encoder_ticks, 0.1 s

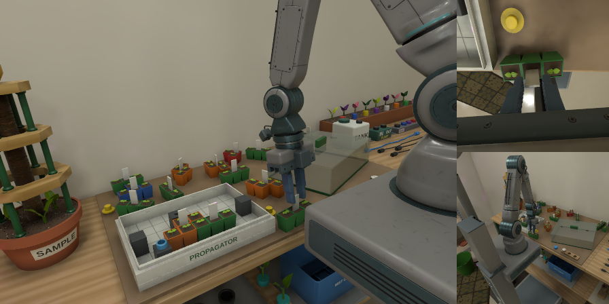R joints -18 28 4 142 2 19 13, 311 106 867, -17 -2 -99, 10 -99 0, 26. Torso joints 557. Camera -148 527 1206, 83 -45 -34, -50 -86 -7
1848,2366,2090,3667,2069,2266,2199,26,557

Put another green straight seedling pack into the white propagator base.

1840,2381,2085,3668,2067,2247,2204,23,557
